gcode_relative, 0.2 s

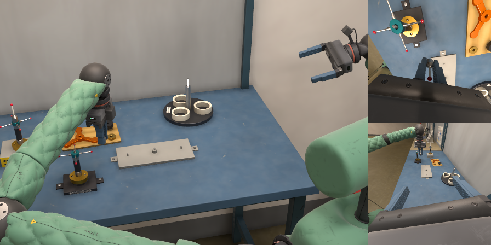R 710 -254 1141, 22 93 -28, 95 -15 26, 110. L 761 411 988, 0 0 -100, 87 -49 0, 17. Camera -530 570 1863, 80 -26 -54, -32 -95 -1

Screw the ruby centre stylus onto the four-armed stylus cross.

T1 G91 G1 X0.1 Y0.4 Z0.0
T2 G91 G1 X-4.0 Y11.1 Z7.0 A-0.1 B0.0 C8.0 S0.4
